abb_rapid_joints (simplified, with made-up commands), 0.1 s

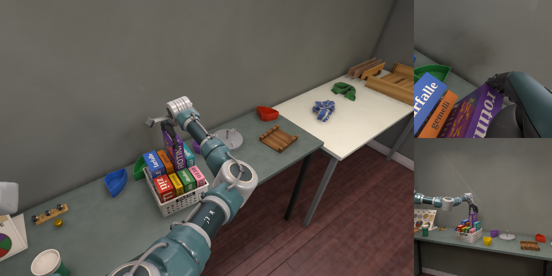R joints 71 48 -62 70 69 -62 4, 702 -298 267, 0 -3 -100, 97 23 -1, 96, tips 15 -14 122, 22 107 123, 4 106 126, -12 106 122, -28 101 104. Torso joints 783. Base. Camera -78 -241 921, 74 -20 -65, -26 -96 -1
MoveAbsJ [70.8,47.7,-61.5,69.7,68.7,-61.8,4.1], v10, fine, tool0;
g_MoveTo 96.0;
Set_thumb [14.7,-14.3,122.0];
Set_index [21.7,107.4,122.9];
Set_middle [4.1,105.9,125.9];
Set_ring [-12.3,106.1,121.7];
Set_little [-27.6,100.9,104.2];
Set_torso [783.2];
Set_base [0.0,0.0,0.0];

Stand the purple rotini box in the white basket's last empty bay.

MoveAbsJ [70.3,47.5,-61.5,69.4,68.5,-61.2,3.9], v40, fine, tool0;
g_MoveTo 90.9;
Set_thumb [12.7,6.7,126.1];
Set_index [22.0,95.0,126.4];
Set_middle [4.0,95.0,127.3];
Set_ring [-11.9,101.1,122.7];
Set_little [-27.8,102.1,103.5];
